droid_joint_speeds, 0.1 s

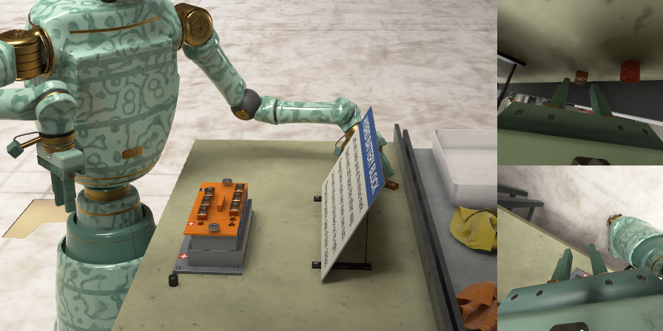R joints 94 67 -84 112 124 -111 -11, 460 -336 217, -1 0 -100, -100 -3 1, 31. L joints 9 32 31 78 74 -63 -23, 498 587 33, 75 1 -66, -2 100 -1, 38. Torso joints 259. Base. Camera 1807 -942 875, -72 58 -38, 63 78 -2

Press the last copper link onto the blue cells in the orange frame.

[0.00, 0.00, 0.00, 0.00, 0.00, 0.00, 0.00, 0.72, 0.22, -0.02, -0.12, -0.31, -0.06, 0.13, -0.18, 0.65, 0.000, 0.000, 0.000, 0.00]
